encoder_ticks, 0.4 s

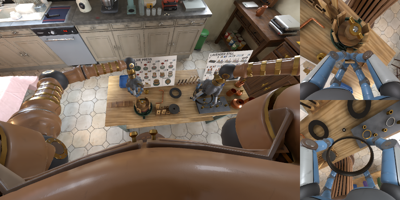R joints 80 105 -131 129 74 -49 -146, 421 -463 1021, 0 0 -100, -96 -27 0, 140, tips 0 -79 179, 79 0 179, 0 80 179, -80 0 179. L joints 34 68 -106 96 86 -83 58, 529 61 945, -35 -5 -93, -93 12 35, 6, tips 0 13 177, 11 2 176, -3 -13 176, -14 -2 176. Torso joints 520. Base. Camera 98 -10 1742, 42 -4 -91, -11 -99 0
2957,3239,557,3518,2890,1488,390,140,0,-79,179,79,0,179,0,80,179,-80,0,179,2431,2817,842,3143,3022,1099,2713,6,0,13,177,11,2,176,-3,-13,176,-14,-2,176,520,0,0,2048

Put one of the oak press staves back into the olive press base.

2957,3240,558,3519,2891,1488,389,125,-1,-61,178,45,3,175,-2,43,175,-42,3,174,2431,2813,838,3142,3013,1106,2713,0,-3,-13,158,-19,-16,152,9,22,148,18,19,150,520,0,0,2048
